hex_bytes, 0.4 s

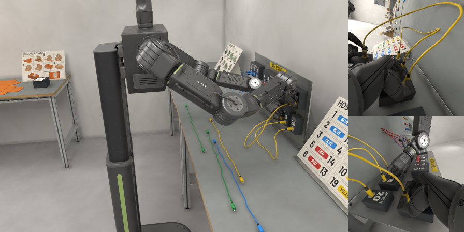R 497 477 1225, 61 79 11, -10 -6 99, 2, tips 15 28 90, 15 48 93, 6 38 52, -8 36 47, -18 35 43. L 485 595 1347, 59 80 -2, -5 7 100, 3, tips 16 -28 90, 16 -48 93, 5 -38 53, -8 -36 47, -18 -35 42. Base. Camera 687, -2 38 92, 100 5 0

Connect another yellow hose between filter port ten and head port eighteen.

800800800800800800EAE7F779081C7F287882A800800800800800800800800800800800800800800800E8A7FF88181A7F378A8298008008008008008008008027F6800800800
